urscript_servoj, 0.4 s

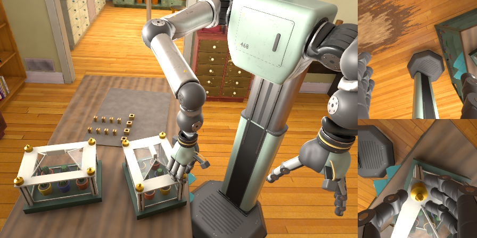R joints 86 1 -103 79 -76 -2 165, 506 53 168, 1 0 -100, 100 6 1, 33, tips 0 -23 145, 23 18 146, 0 28 148, -23 18 145. L joints 144 60 -140 116 -79 21 -110, 448 384 376, -1 0 -100, 40 -92 0, 126, tips 0 76 145, 23 -74 147, 0 -74 147, -23 -74 147. Torso joints 927. Base. Camera 931 440 847, -56 -56 -61, -74 67 6
servoj([1.5000, 0.0132, -1.8055, 1.3749, -1.3217, -0.0406, 2.8761]) # right
rq_move(188) # right
set_thumb([0.000, -0.023, 0.145]) # right
set_index([0.023, 0.018, 0.146]) # right
set_middle([0.000, 0.028, 0.148]) # right
set_ring([-0.023, 0.018, 0.145]) # right
servoj([2.5218, 1.0526, -2.4506, 2.0258, -1.3866, 0.3726, -1.9170]) # left
rq_move(0) # left
set_thumb([0.000, 0.076, 0.145]) # left
set_index([0.023, -0.074, 0.147]) # left
set_middle([0.000, -0.074, 0.147]) # left
set_ring([-0.023, -0.074, 0.147]) # left
set_torso([0.927])
set_base([0.000, 0.000, 0.0000])

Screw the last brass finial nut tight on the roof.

servoj([1.5223, 0.0144, -1.8344, 1.3936, -1.2920, -0.0244, 2.6493]) # right
rq_move(182) # right
set_thumb([0.000, -0.027, 0.144]) # right
set_index([0.023, 0.025, 0.147]) # right
set_middle([0.000, 0.027, 0.147]) # right
set_ring([-0.023, 0.025, 0.146]) # right
set_base([0.000, 0.000, -0.0001])
